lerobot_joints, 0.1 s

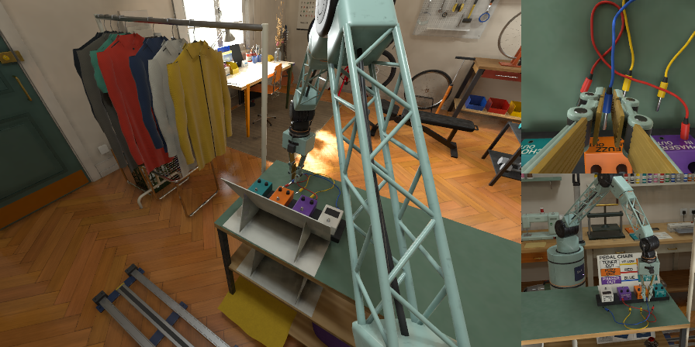R joints 15 47 96 -1 38 -136, 823 -218 86, -1 -1 -100, -84 -54 2, 11. Torso joints 155. Base. Camera 63 185 777, 75 -23 -62, -29 -96 0
{"j1.pos": 15.0, "j2.pos": 47.1, "j3.pos": 95.8, "j4.pos": -1.5, "j5.pos": 37.7, "j6.pos": -136.2, "grip.pos": 6, "t1.pos": 155.0, "forward.pos": 0.0, "left.pos": 0.0, "turn_left.pos": 0.0}

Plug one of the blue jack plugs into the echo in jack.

{"j1.pos": 12.2, "j2.pos": 48.5, "j3.pos": 92.3, "j4.pos": 0.1, "j5.pos": 39.3, "j6.pos": -141.1, "grip.pos": 0, "t1.pos": 155.0, "forward.pos": 0.0, "left.pos": 0.0, "turn_left.pos": 0.0}
